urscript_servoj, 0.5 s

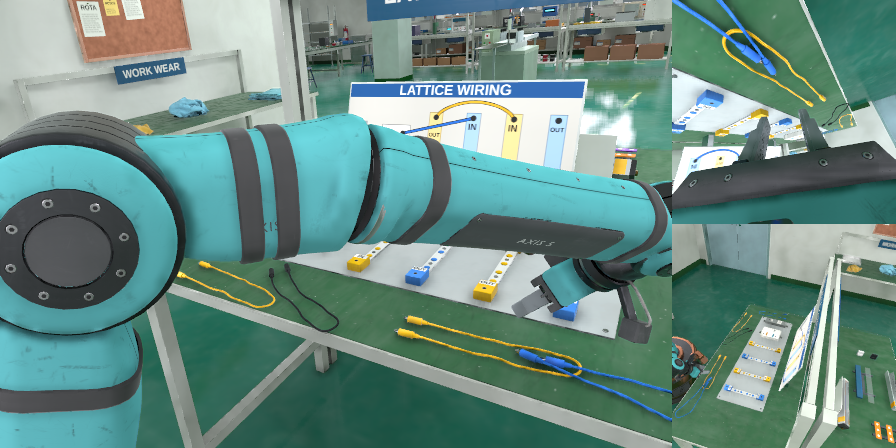R joints 49 12 96 42 83 -110, 619 -418 106, 42 53 -74, -78 62 0, 41. Camera -28 -393 503, 85 36 -39, 35 -93 -9
servoj([0.8555, 0.2177, 1.6773, 0.7283, 1.4500, -1.9285])
rq_move(160)

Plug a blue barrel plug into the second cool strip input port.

servoj([0.8724, 0.3308, 1.6805, 0.8016, 1.5632, -2.1511])
